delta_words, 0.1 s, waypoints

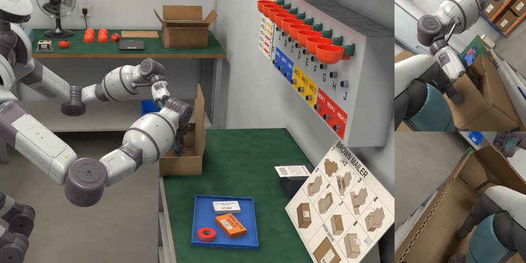R -25 925 1769, 20 97 -12, -8 14 99, 18, tips 21 32 153, 22 85 155, 8 54 93. L -81 840 1948, 37 88 -29, -17 37 91, 29, tips 21 -23 153, 22 -91 154, 9 -54 93. Base. Camera 952, 2 41 91, 100 -4 0

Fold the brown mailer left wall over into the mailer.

R left 1 down 13 near 1 tipnear 1 tipleft 1 open 3t500500500i499503501m500500500 L right 10 down 15 near 22 cw 2 tipleft 2 open 1t500500500i498496501m500500499 B500500500
